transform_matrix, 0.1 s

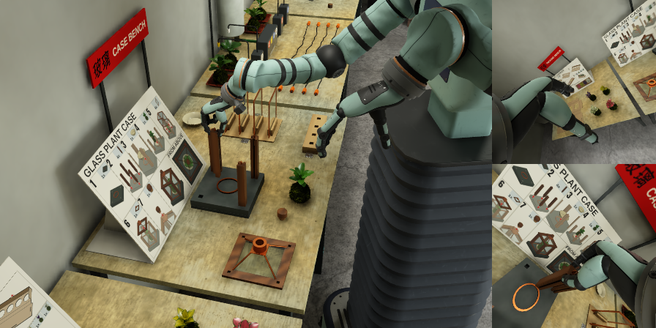R 567 -134 214, -1 0 -100, 93 -37 -1, 7, tips 14 25 104, 13 53 105, 5 37 53. L 354 407 537, 0 0 -100, -100 0 0, 81, tips 13 10 103, 18 -89 104, 3 -89 105. Base. Camera 560 1046 1007, -5 -79 -61, -100 8 -2
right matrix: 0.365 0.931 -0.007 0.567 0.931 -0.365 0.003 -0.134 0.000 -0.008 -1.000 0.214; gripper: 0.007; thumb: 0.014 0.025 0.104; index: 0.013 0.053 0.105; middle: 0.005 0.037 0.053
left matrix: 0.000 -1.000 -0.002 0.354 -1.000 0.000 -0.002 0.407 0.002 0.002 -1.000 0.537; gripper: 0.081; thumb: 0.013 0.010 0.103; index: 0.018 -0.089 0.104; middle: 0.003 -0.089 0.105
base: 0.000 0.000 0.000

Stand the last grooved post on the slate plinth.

right matrix: 0.364 0.931 -0.002 0.603 0.931 -0.364 0.013 -0.102 0.011 -0.007 -1.000 0.213; gripper: 0.000; thumb: 0.015 0.038 0.101; index: 0.015 0.041 0.101
left matrix: -0.001 -1.000 -0.001 0.354 -1.000 0.001 -0.002 0.407 0.002 0.001 -1.000 0.537
